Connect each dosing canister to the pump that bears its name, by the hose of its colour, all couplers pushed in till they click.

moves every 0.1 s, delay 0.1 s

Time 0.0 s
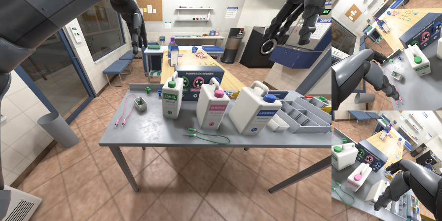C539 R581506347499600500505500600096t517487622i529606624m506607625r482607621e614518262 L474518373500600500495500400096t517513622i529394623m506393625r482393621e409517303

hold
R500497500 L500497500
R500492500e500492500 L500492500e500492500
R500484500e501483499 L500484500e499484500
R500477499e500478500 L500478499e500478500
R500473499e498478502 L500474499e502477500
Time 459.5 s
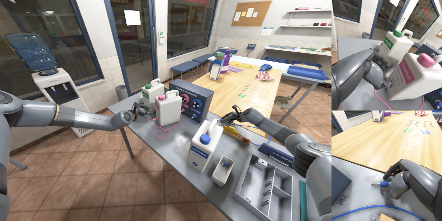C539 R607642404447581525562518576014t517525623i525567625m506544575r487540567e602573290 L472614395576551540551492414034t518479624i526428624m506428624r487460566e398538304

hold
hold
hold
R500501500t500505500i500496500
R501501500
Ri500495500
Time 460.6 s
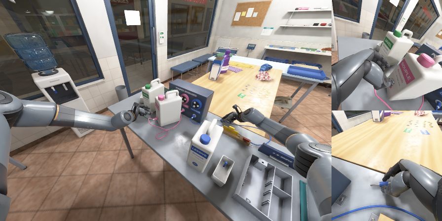C539 R607640404447581525562518576004t517531624i525560626m506544575r487540567e603572289 L472614395576551540551492414034t518479624i526428624m506428624r487460566e398538303

R500487500t501507498i500493497m500500497r500500497
R500486499t501509497i499492497m500500497
R500485500m500500497r500500497
R500486500t501509498i499492498m500500497r500500497
R500491500m500500497r500500497
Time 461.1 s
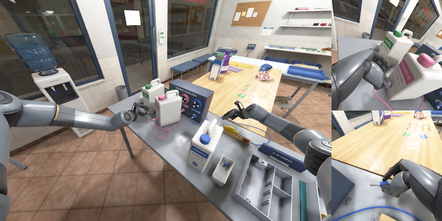C539 R607633404447581525562518576002t516533623i525559625m506544571r487540563e606567288 L472614395576551540551492414034t518479624i526428624m506428624r487460566e398538304

Ri499491497m500500497r500500497
Rt502509498m500500497r500500497
Ri499490496m500500497
R499499499500501500500t503510497m500500497r500501498
R496497497499506500500m500500497r500501498
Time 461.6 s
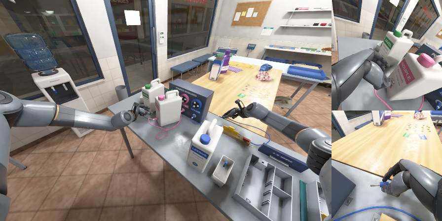C539 R607632404447581525563518576002t516533624i524558625m506544566r487540559e606566288 L472614395576551540551492414034t518479624i526428624m506428624r487460566e398538303

R492495496498513500500t503511497
R488493494498518500500m500501498r500501499
R486492492497521500500t503512497i499489496
R485491491497523501500t503513496i499487495r500501499
R485490492497525501500r500501499
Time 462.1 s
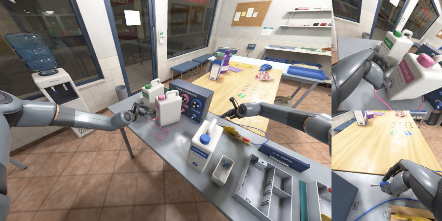C539 R602629401455582536581521554002t516533624i524558625m506545563r487542557e608552289 L472614395576551540551492414034t518479624i526428624m506428624r487460566e398538304

R485490492496526501500e483469514
R485489492496526500500
R484489493496526500500
R483490493497526500500
R482490492497526500500
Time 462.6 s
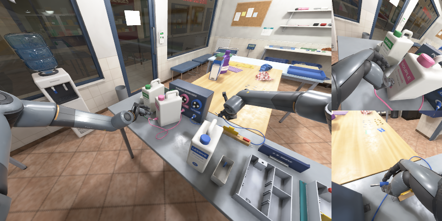C539 R593624397477583550597524505001t516534623i524558625m506545563r486543556e598536296 L472614395576551540551492414034t518479624i526428624m506428624r487460566e398538304

R480490492496526501500
R479490492497526501500
R478490492498526502500
R477489491498526502500
R476489491498525502500
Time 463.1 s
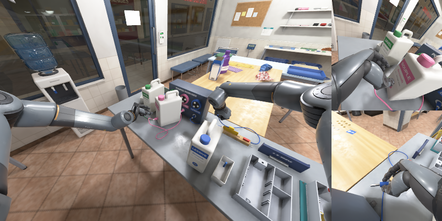C539 R585619393497585553589526462001t516534623i524558625m506545563r486543556e590535302 L472614395576551540551492414034t518479624i526428624m506428624r487460566e398538304

R476489491499525502500
R475489490500525502500
R475489490500525502500t504513496
R474488490500525502500
R469486488500524502500
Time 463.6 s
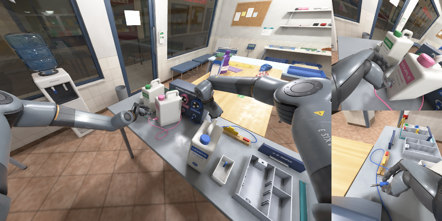C539 R572612388518586548560529425001t516534623i524558625m506545563r486543556e578536308 L472614395576551540551492414034t518479624i526428624m506428624r487460566e398538304

R462484487500523501500
R457482487499517499500e471498507
R455482487499510498500e472494505
R454482486499505499500
R455482485499503499500
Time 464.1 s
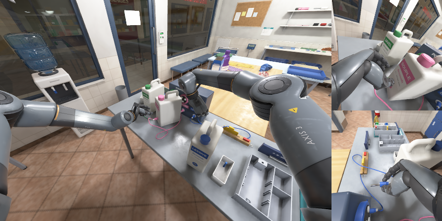C539 R550603380532586539534528410001t516534623i524558625m506545563r486543556e565536312 L472614395576551540551492414034t518479624i526428624m506428624r487460566e398538304

R457481484500501499500
R457481483501499500500
R458480483501498501500
R459480482502498502500
R460481482502498502500
